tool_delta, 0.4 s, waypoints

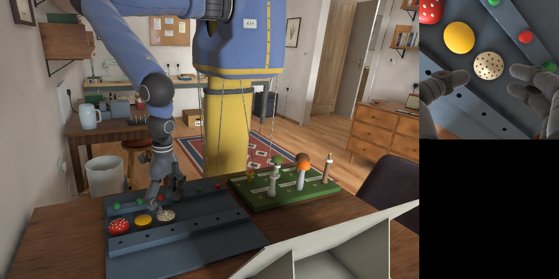R -125 480 667, 1 100 1, 43 -2 90, 56, tips 0 -40 165, 15 39 166, -15 39 166. Base. Camera 1293, 1 36 93, 100 -3 0

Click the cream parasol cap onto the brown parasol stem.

R502500545501500500499t500500500i500500500m500500500 B500500500
